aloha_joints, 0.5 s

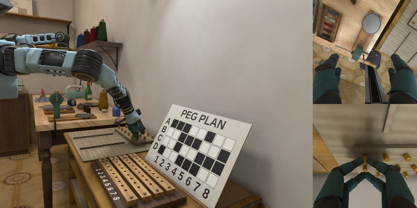R joints 91 75 -117 97 -119 50 153, 520 -457 60, 39 -19 -90, 44 90 0, 7, tips 19 -11 130, 19 12 131, -19 6 128, -19 -5 128. L joints 117 31 -97 89 -67 97 -32, 480 110 340, 0 0 -100, 0 -100 0, 112, tips 19 66 131, 19 -66 131, -19 -66 131, -19 66 131. Torso joints 664. Base. Camera -326 -1101 383, 83 54 -15, 55 -84 4
[2.042, 0.536, -1.701, 1.545, -1.170, 1.695, -0.562, 1.00, 0.019, 0.066, 0.131, 0.019, -0.066, 0.131, -0.019, -0.066, 0.131, -0.019, 0.066, 0.131, 1.592, 1.303, -2.038, 1.692, -2.071, 0.870, 2.674, 0.06, 0.019, -0.011, 0.130, 0.019, 0.012, 0.131, -0.019, 0.006, 0.128, -0.019, -0.005, 0.128, 0.664, 0.000, 0.000, 0.000]

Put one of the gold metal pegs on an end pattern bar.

[2.042, 0.535, -1.701, 1.546, -1.170, 1.695, -0.561, 1.00, 0.019, 0.066, 0.131, 0.019, -0.066, 0.131, -0.019, -0.066, 0.131, -0.019, 0.066, 0.131, 1.688, 1.534, -1.952, 1.872, -2.074, 1.102, 2.734, 0.00, 0.019, 0.000, 0.125, 0.019, -0.007, 0.122, -0.019, -0.005, 0.122, -0.019, 0.006, 0.122, 0.664, 0.000, 0.000, 0.000]
